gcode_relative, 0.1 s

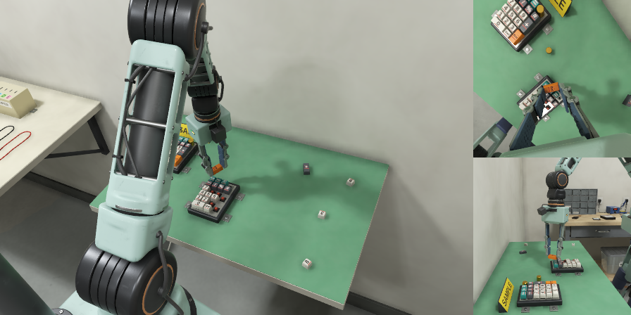R 473 207 87, 4 6 -100, 94 -35 2, 35. Base. Camera -105 -338 847, 57 46 -69, 55 -83 -10

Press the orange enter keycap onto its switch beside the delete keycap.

G91 G1 X-21.3 Y-14.4 Z-3.6 A0.4 B0.0 C6.6 S32.2
